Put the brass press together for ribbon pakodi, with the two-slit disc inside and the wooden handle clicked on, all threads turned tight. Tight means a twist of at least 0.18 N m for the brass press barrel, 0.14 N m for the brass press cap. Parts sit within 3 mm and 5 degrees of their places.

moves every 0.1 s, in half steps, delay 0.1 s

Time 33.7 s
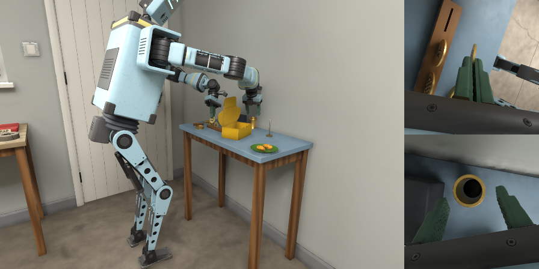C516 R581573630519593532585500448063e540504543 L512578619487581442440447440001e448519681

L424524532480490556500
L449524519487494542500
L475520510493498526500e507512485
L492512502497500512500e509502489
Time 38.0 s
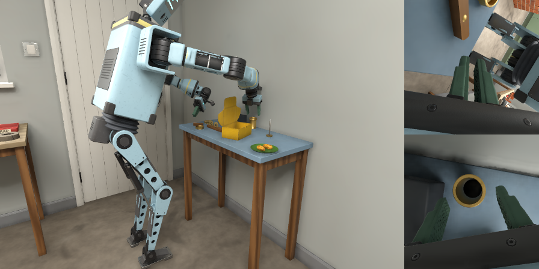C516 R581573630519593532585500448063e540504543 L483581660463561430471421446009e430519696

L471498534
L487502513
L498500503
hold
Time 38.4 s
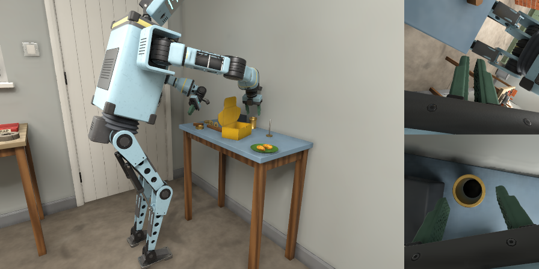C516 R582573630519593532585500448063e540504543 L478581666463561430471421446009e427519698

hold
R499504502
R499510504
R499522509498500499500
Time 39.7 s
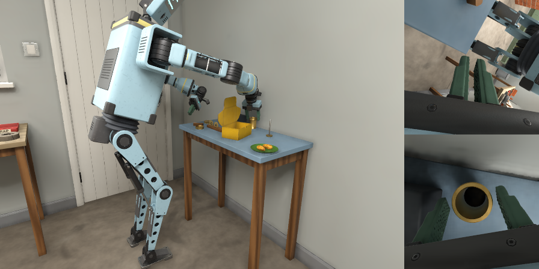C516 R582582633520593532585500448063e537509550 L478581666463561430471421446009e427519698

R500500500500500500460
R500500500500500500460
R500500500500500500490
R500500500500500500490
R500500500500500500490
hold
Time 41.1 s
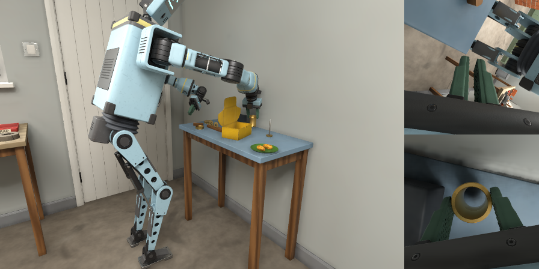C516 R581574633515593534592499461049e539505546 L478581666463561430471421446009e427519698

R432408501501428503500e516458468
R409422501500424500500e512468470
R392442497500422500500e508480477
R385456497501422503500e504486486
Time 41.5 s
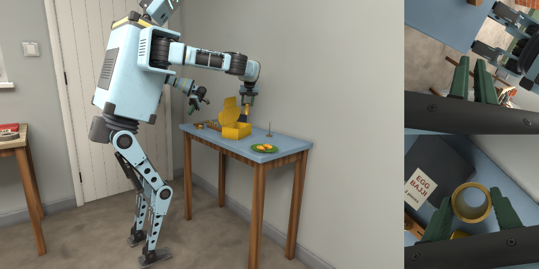C516 R565556633495593537599499515049e542497540 L478581666463561430471421446009e427519698

R380470494501424503500e502494497
R376480493499424502500e499500504
R374486492500422500500e497500515
R374498492500422500500e495506526
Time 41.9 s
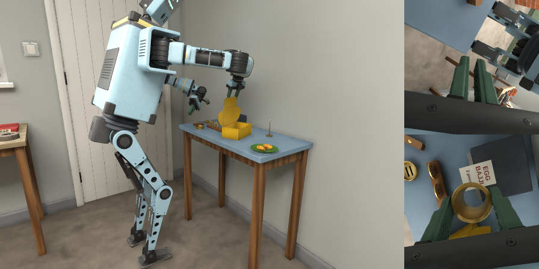C516 R538550632475593527574500568049e542497540 L478581666463561430471421446009e427519698

R377504491499424502500e492508535
R378516490499424502500e486514543
R382526490501424503500e483518548
R391544489499424502500e478526555
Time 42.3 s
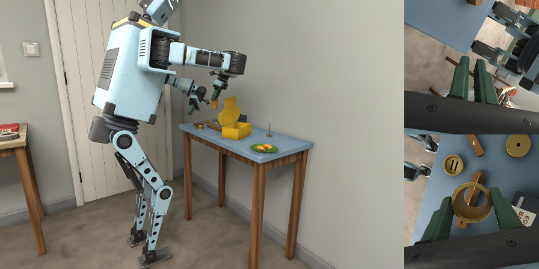C516 R515552630465593511531500595049e540498546 L478581666463561430471421446009e427519698

R405560488500424500500e474534559
R433572490502430501500e471536552
R462576492500440500500
R484560495500458500500 L500500500
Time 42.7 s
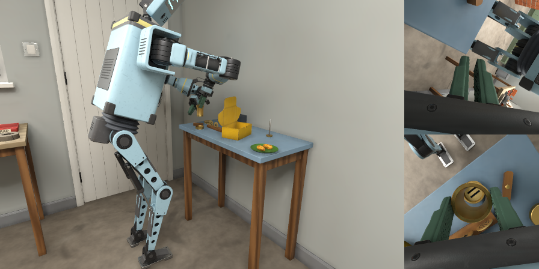C516 R494567628465593488469500595049e533507561 L478581666463561430471421446009e427519698

R495538497500474500500
R501516498500488500500
R500504500
hold
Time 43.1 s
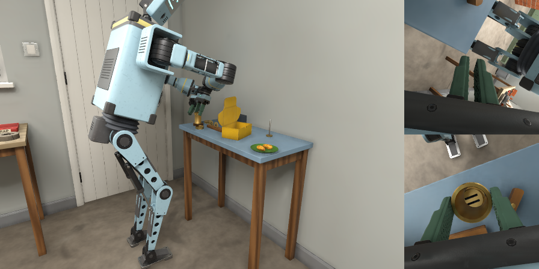C516 R493574627467593482452501588049e531510564 L478581666463561430471421446009e427519698

hold
R504502498
R509504497
R515510495
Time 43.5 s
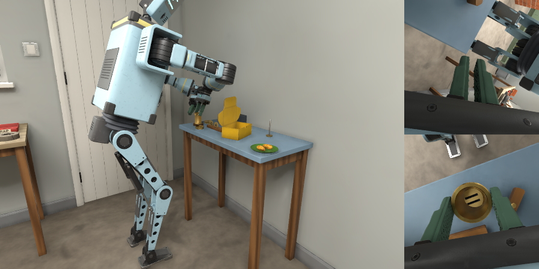C516 R493575627467593482453500588049e531510563 L478581666463561430471421446009e427519698

R519516496
R514520497
R504518501
R500512500
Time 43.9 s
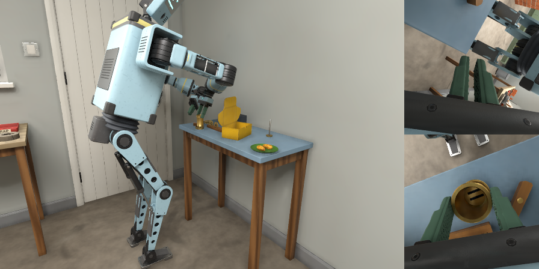C516 R496578626467593482453500588049e531512562 L478581666463561430471421446009e427519698

R500510500503500499500
R500512500
hold
hold
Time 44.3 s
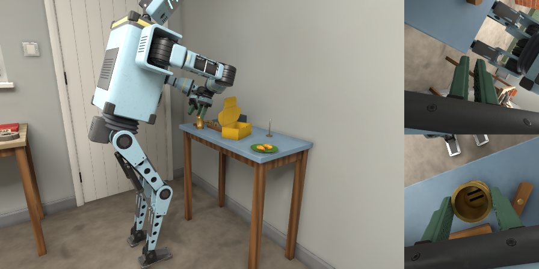C516 R496579626467593482453500588049e531512562 L478581666463561430471421446009e427519698

R502500501500500500500
hold
hold
hold
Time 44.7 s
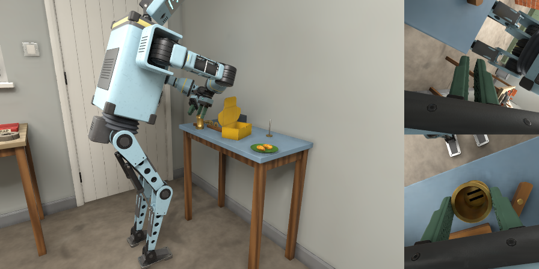C516 R496579626467593482452500588049e531512562 L478581666463561430471421446009e427519698

R500498500
hold
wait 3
R500500500500500500512
hold
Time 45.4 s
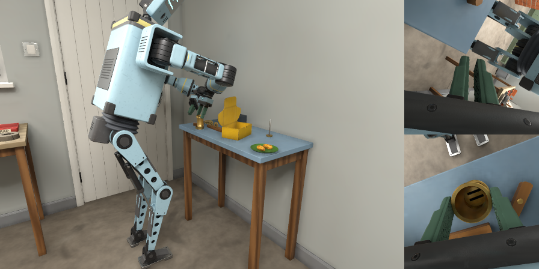C516 R496579626467593482453500588049e531512562 L478581666463561430471421446009e427519698

hold
hold
R500504500504488493500
R502508501512468482500
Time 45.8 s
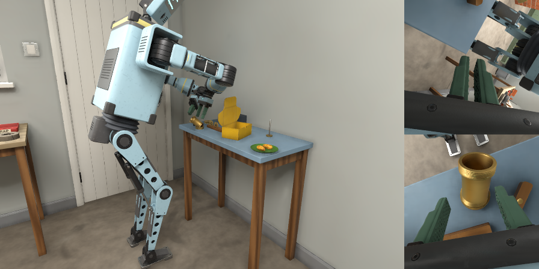C516 R496579626468593482452500587061e531512562 L478581666463561430471421446009e427519698

R502508501521444475500
R501502503525420476500
R500500500526406481500e508474503
R502498501530402486500
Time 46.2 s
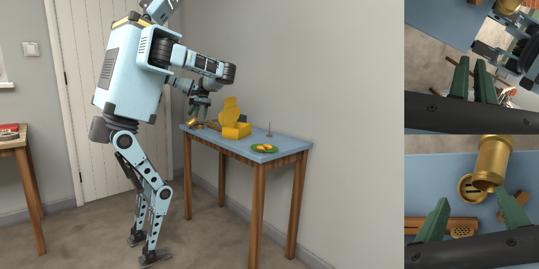C516 R496580626489598487421499562061e531509564 L478581666463561430471421446009e427519698

R502498501526402493500
R499498502513400499500
R499500502503412499500
R501500503500432500500e500482507
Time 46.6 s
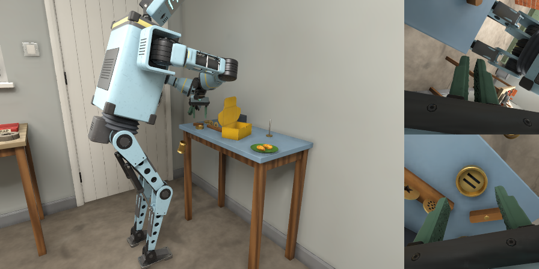C516 R496580626500600500402500482061e534504562 L478581666463561430471421446009e427519698

R500500500500458500460
R500498500500482500460
R501500498500496500460
R500500500500500500463
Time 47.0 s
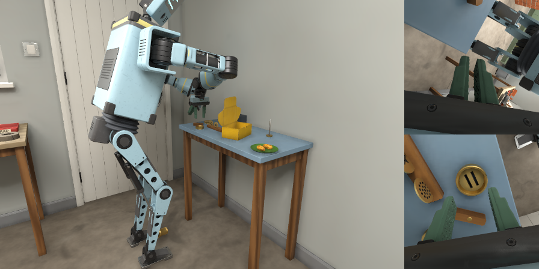C516 R496580627500600500410500456030e534502563 L478581666463561430471421446009e427519698

R500500500
hold
hold
hold
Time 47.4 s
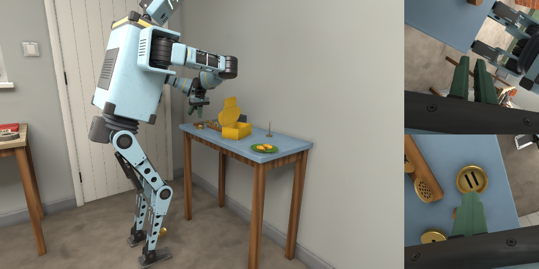C516 R496580627500600500410500456000e534502563 L478581666463561430471421446009e427519698

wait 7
B497499500
B488496500
B474491500
B460487500
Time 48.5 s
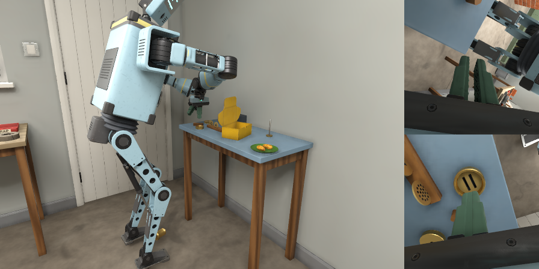C516 R494580623500600500410500456000e530502558 L475581663462561430472421446009e424519693

B451484500
B446483500
B447483500
B452484500
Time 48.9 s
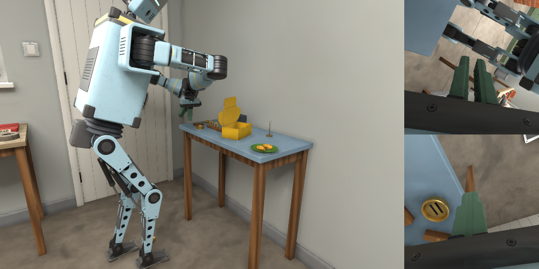C516 R478579603500600500410500456000e516502539 L460581643463561430471421446009e409519675

B462487500
B474492500
B489497500
hold
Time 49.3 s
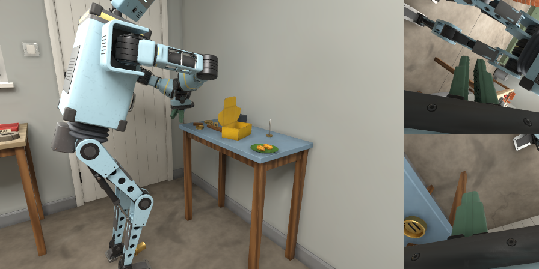C516 R470579592500600501410501456000e508502529 L451580632463561430471421446009e401519664

hold
hold
hold
hold
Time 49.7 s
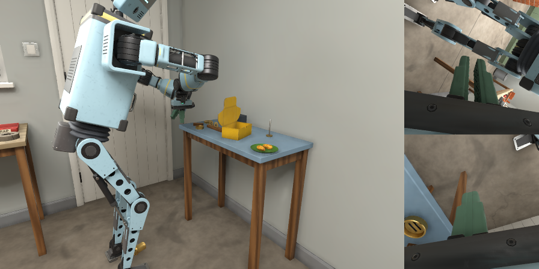C516 R471579593500600500410500456000e508502529 L452581633463561430471421446009e402519665

hold
hold
R505504489500504500510 L494508501502504494505
R509508475500510500500 L484518502502508487510
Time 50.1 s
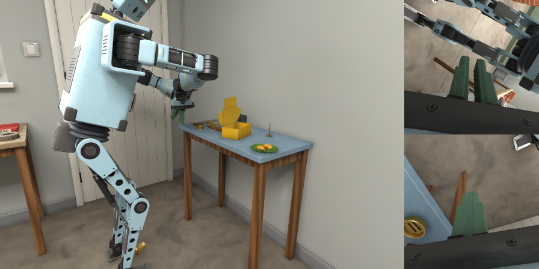C516 R471580592500600500410500457002e508503528 L452582633463562431469422446013e401519665

R516518453500520500500 L472534503502516475500
R525526433500530500509 L462550507505526463509
R532532418500536500500 L453562506508534455500
R534536410500540500509 L448566507509538453510
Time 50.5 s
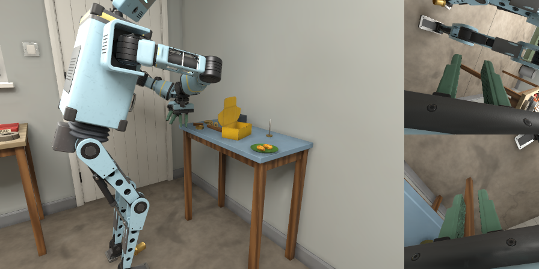C516 R476585579500600501403500477019e513505515 L444592634469573439441435452028e390521669

R534538408498542499500 L445570507512542453500e436506518
R534536408498540499510 L445570507513544454509e438502515
R535536406500540500500 L444570509513546458500
R535536406500540500509 L446568510515548459510
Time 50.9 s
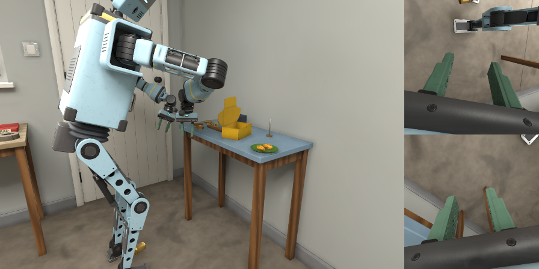C516 R483593558500600501400500509038e515509494 L432607636479587455410465474047e377523672

R533536405498540499500 L446568510515548462500
R535534406498542499509 L447566508517548466507
R535536406500542500500e484496411 L450562508518546469500
R534536408500540500507 L458552506516540475500
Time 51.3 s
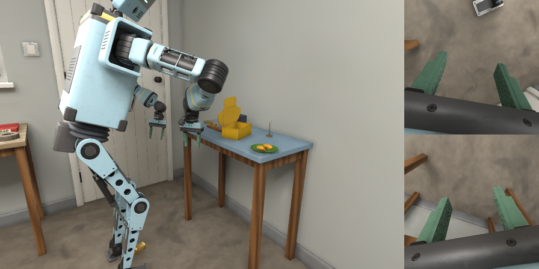C516 R490601537500600500408500540056e512509473 L421622638491596472401492507064e366525672

R532532414498536499500 L471536505513530484500
R527528425498532499503 L483522504508518491500
R520520447501522498500 L493510503
R511512469501514498500 L497504501501502498503
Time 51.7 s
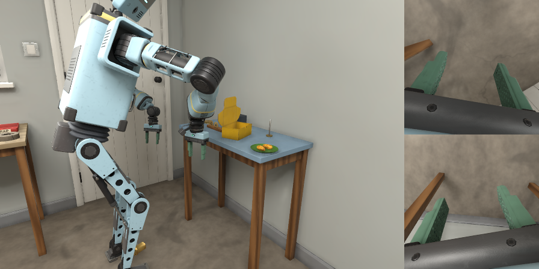C516 R496607521500600500420500561066e507508459 L416628639495598479403500523064e363526672

R506504487 L500500500500500500500
R502502497
hold
R500500500 L500500500
hold
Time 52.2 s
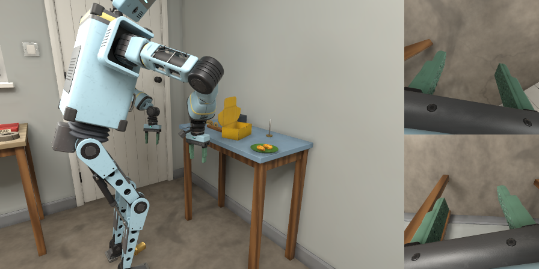C516 R496608519501600500422501563066e506508457 L416628639495598479403500523067e362526672

hold
hold
hold
R501500503
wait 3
R500502500 L500502500
R498508499499500502500 L498508499
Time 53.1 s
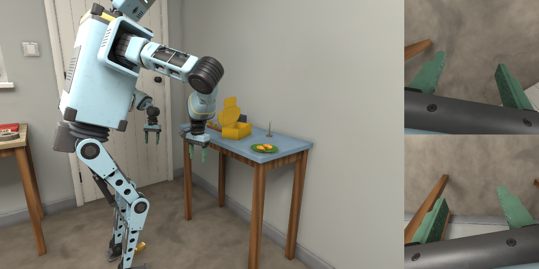C516 R496608520501600500422501563066e506508457 L416628639495598479403500523067e362526672

R498516496e501520496 L497516498e497520501
R498522496e499532490 L497524498499500502500e493532503
R497528498e499540490 L495528497e493538503
R502528501500500500500e500542493 L502528501e493540503
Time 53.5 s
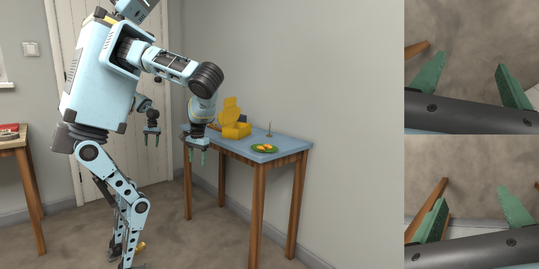C516 R496612519500600500422500563066e506512457 L415632638494598479403499522067e362530671

R498538499e500548493 L499538502e493548503
R498542499e500552493 L500542500e493550503
R500546500e501552496 L502546501500500500500e496552499
R502548501e499552497 L500548500e497552498
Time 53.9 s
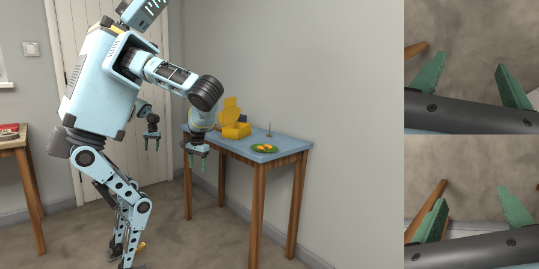C516 R495623519499600499422500563066e506526455 L415643638494598479403499523067e360543672

R502542501e499548497 L500542500e497546501
R502540501e501544496 L502538501e496544502
R500538500e501544496 L503538502e496544502
R500540500e499546497 L500542500e497546501
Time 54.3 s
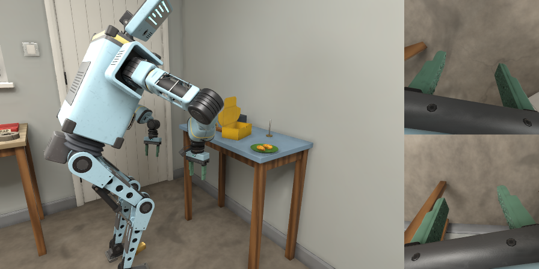C516 R496632519499600499422500563066e506536455 L415652639494598479403499523067e360554672

R500542500e499544497 L502540501e497544501
R500538500e499542497 L500538500e497542501
R500538500e499542497 L500538500e497542501
R503542499e499544497 L502540501e498544499
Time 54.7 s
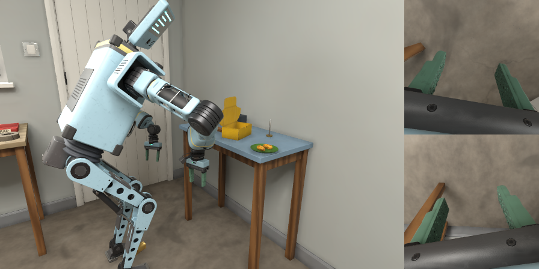C516 R496641519499600500422500563066e506546454 L415661639494598479403499523067e359563672

R502540501e499542497 L500540500e498542499
R500538500e501540498 L500538500e498540499
R500538500e501540498 L500538500e497540501
R500540500e501542498 L500542500e500542500
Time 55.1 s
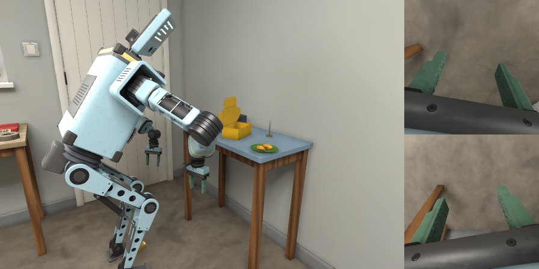C516 R496650519500600500422500563066e506555454 L415670639494598479403499523067e359573672

R500540500e500542500 L500542500e500542500
R500540500e500542500 L502540501e497540501
R500540500e501542498 L500538500e497540501
R500540500e501542498 L500538500e499540502
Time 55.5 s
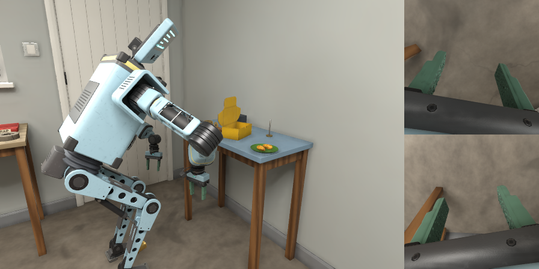C516 R496659519499600500422500563066e506565453 L416679639494598479403499523067e359582672

R500542500e502542501 L500542500e500542500
R500538500e503540499 L500538500e499540502
R500540500e503542499 L500540500e499542502
R500540500e503544499 L500542500e499542502
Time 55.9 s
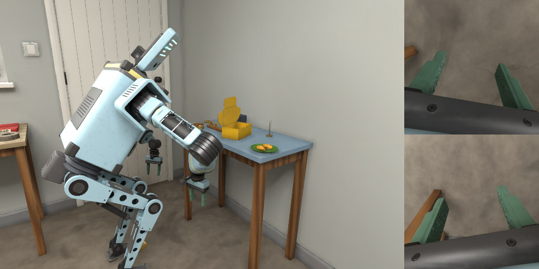C516 R496668519500600500422500563066e506574453 L416688639494598479403499522067e359591672

R502538501e503542499 L500540500e498542503
R502540501e503544499 L500540500e498542503
R500540500e503544499 L500540500e498542503
R500542500e503544499 L500542500e498544503
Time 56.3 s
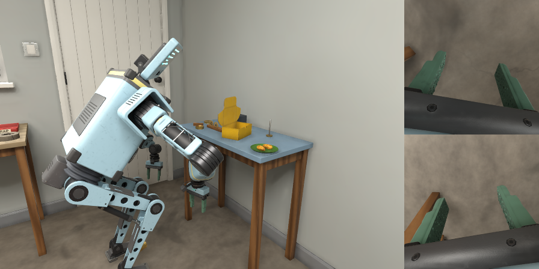C516 R496677520499600500422500563066e507584453 L416697639494598479403499523067e358601673

R502542501e503544499 L502542501e499544504
R501542498e503544499 L502540501e499544504
R501540498e504544498 L502538501e498542506
R502540501e504546498 L500542500e498544506
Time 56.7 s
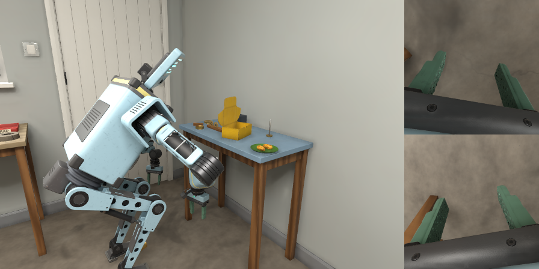C516 R496685519499600500422500563066e508591453 L416705639494598479403499523067e358608674

R502542501e503546499 L502542501e499546504
R500538500e504544498 L502538501e497542505
R500492500e502498497 L500494500e497498505
Re499474502 Le502474497
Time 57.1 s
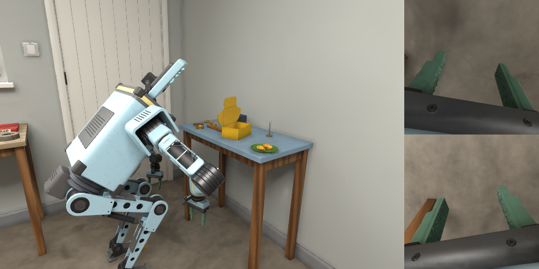C516 R496691520499600500422500563066e509600452 L416711639494598479403499523067e358617675

hold
hold
hold
L500498500
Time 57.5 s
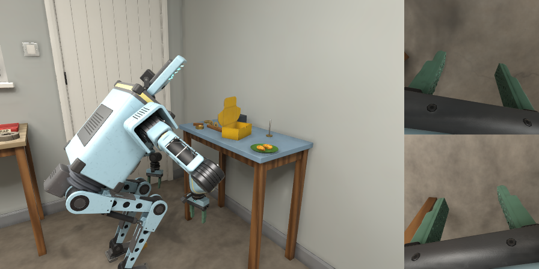C516 R496690519500600500422500563066e508597453 L416710639494598479403499523067e358615675

R500490500e487498494 L502488501e490496489
R502474501e475490486 L503474502e483488479
R500464500e473482487 L500466500e483478475
R500470500e475484491 L498470499e485480476
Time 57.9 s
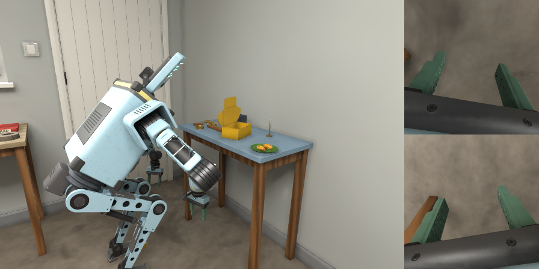C516 R496684520500600500422500563066e504595451 L416704639495598479403499523067e356612671

R498484499e479496491 L498484499e487492480
R497498498e487506494 Le492504487
Re494506498 L498502499
hold
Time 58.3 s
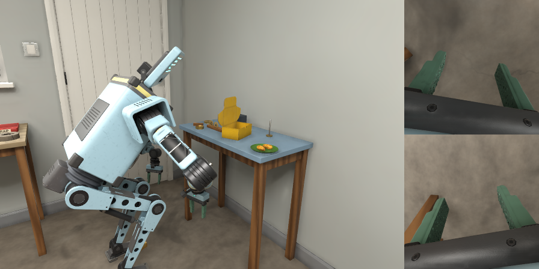C516 R496682519499600500422500563066e501595449 L416702639494598479403499522067e354611668

hold
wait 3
B500498500
B500497500
B500497500
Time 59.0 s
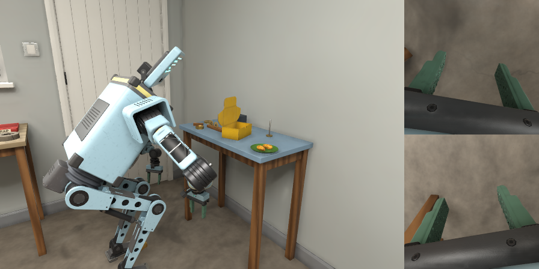C516 R497682519500600500422500563066e501595449 L416702638494598479403499522067e354611668

B500496500
B500496500
B500495500
B500494500
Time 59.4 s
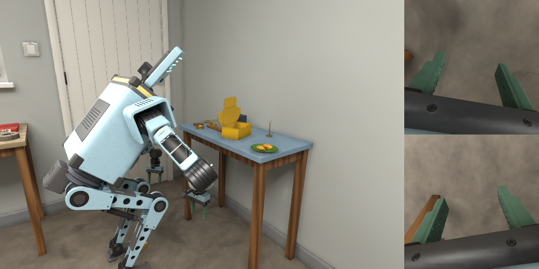C516 R498682517500600500422500563066e502595447 L417702637494598479403499522067e355611666

B500493500
B500493500
B500493500
B500492500
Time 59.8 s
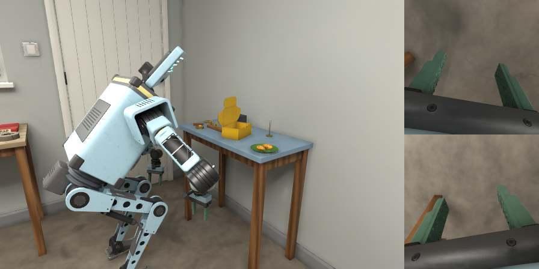C516 R499682515500600500422500563066e504595445 L419702634494598479403499522067e357611664

B500491500
B500491500
B500490500
B500490500
